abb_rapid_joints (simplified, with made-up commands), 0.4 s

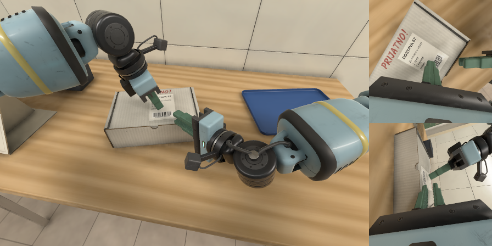R joints 132 41 -121 133 -17 -60 21, 535 -56 911, 83 53 -13, 10 9 99, 14. L joints 130 16 -89 76 100 -75 -13, 605 -6 910, 10 -33 -94, -96 -29 -1, 0. Torso joints 304. Base. Head -10 45. Camera 226 -14 1207, 70 -12 -71, -17 -98 0
T_ROB_R: MoveAbsJ [132.4,40.7,-120.7,133.3,-16.9,-60.1,20.7], v10, fine, tool0;
T_ROB_R: g_MoveTo 14.2;
T_ROB_L: MoveAbsJ [130.3,16.0,-88.6,76.2,99.7,-74.7,-13.3], v10, fine, tool0;
T_ROB_L: g_MoveTo 0.0;
Set_torso [304.2];
Set_base [0.0,0.0,0.0];
Set_head [-10.1,45.0];

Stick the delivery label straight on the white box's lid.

T_ROB_L: MoveAbsJ [128.8,17.4,-89.1,80.0,98.2,-73.3,-11.1], v60, fine, tool0;
Set_base [0.2,0.1,0.0];
